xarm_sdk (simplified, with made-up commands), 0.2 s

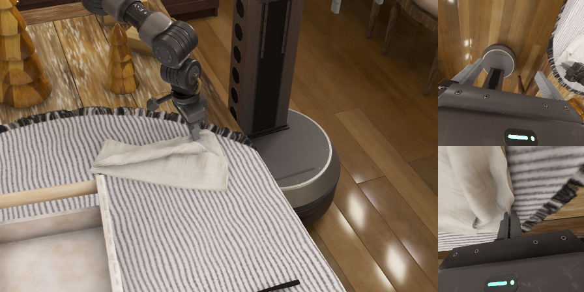R 390 -470 17, 1 17 -99, -100 -5 -2, 2. L 449 -89 351, 0 0 -100, 0 -100 0, 110. Camera 1446 -900 1037, -66 31 -68, 40 92 3
right.set_servo_cartesian([390.0, -470.3, 17.1, -178.6, 9.7, -86.8])
right.set_gripper_position(15)
left.set_servo_cartesian([448.6, -89.4, 351.5, -180.0, 0.1, 0.1])
left.set_gripper_position(850)

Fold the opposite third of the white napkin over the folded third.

right.set_servo_cartesian([395.5, -471.7, 41.8, -172.2, 5.9, -89.5])
right.set_gripper_position(0)
left.set_servo_cartesian([448.2, -89.6, 351.7, -180.0, 0.1, 0.1])
